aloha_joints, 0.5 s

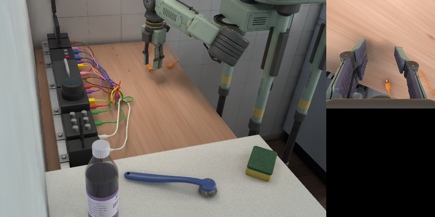R joints -65 110 64 135 -122 -93 -106, 516 -51 82, 1 1 -100, 50 -86 0, 47. Torso joints 576. Base. Camera 931 1130 714, -31 -77 -56, -94 33 7
[-1.131, 1.922, 1.119, 2.356, -2.125, -1.621, -1.846, 0.40, 0.576, 0.000, 0.000, 0.000]

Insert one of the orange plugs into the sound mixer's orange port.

[-0.767, 1.927, 1.071, 2.428, -2.171, -1.598, -2.437, 0.39, 0.577, 0.000, 0.000, 0.000]
